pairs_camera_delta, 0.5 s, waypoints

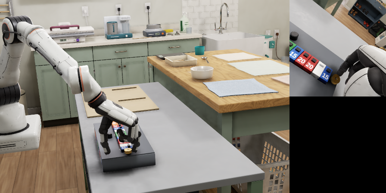R -83 182 1292, -1 96 26, 98 -5 20, 49, tips 22 19 176, 22 115 178, 9 62 105, -14 57 94, -30 55 85. Base. Camera 605, -5 -96 -27

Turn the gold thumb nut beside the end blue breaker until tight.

position x=-25 y=+6 z=-15 rotation rx=+0.1 ry=+0.0 rz=+0.0 grip=-1 index index_x=+0 index_y=+0 index_z=+0 middle middle_x=+0 middle_y=+0 middle_z=+0 ring ring_x=+0 ring_y=+0 ring_z=+0 little little_x=+0 little_y=+0 little_z=+0 | base forward=+0 left=+0 turn_left=+0.0
